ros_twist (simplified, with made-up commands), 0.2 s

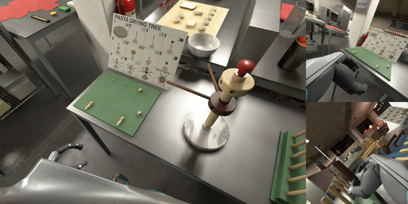R 317 -505 126, 90 44 0, 44 -90 1, 14, tips 17 26 106, 18 67 108, 7 43 74. L 202 324 61, 60 -62 -50, -71 -70 1, 54, tips 15 -12 124, 21 -81 125, 4 -81 125. Base. Camera 113 19 635, 56 16 -81, 27 -96 0

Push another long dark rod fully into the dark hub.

right_twist: {linear: {x: 0.057, y: 0.004, z: -0.022}, angular: {x: 0.01, y: -0.01, z: -0.01}}
right_gripper: {position: 0.014}
right_thumb: {thumb_x: 0.000, thumb_y: 0.000, thumb_z: 0.000}
right_index: {index_x: 0.000, index_y: 0.000, index_z: 0.000}
right_middle: {middle_x: 0.000, middle_y: 0.000, middle_z: 0.000}
left_twist: {linear: {x: 0.000, y: 0.000, z: 0.000}, angular: {x: 0.00, y: 0.00, z: 0.00}}
left_gripper: {position: 0.054}
left_thumb: {thumb_x: 0.000, thumb_y: 0.000, thumb_z: 0.000}
left_index: {index_x: 0.000, index_y: 0.000, index_z: 0.000}
left_middle: {middle_x: 0.000, middle_y: 0.000, middle_z: 0.000}
cmd_vel: {linear: {x: 0.000, y: 0.000}, angular: {z: 0.00}}
